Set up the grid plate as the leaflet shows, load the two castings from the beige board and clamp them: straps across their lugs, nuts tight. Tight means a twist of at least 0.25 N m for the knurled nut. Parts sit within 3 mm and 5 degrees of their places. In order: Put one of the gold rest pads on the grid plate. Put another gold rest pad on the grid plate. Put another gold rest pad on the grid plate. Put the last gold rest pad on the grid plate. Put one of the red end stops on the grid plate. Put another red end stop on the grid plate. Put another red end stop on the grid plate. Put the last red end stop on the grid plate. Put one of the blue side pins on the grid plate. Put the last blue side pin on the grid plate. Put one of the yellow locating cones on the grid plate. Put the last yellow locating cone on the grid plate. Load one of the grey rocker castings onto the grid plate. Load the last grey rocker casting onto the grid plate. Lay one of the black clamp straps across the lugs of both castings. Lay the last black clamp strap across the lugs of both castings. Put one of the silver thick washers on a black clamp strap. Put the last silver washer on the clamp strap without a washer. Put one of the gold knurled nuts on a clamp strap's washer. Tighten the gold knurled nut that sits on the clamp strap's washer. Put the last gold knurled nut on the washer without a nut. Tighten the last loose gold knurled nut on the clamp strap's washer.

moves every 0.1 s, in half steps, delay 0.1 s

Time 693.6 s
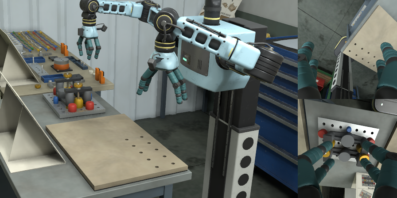C520 R436646796499600500561500421051t519467631i519533631m481533631r481467631e502602834 L512621606500600500411500547111t519566631i519434631m481434631r481566631e584593599

done
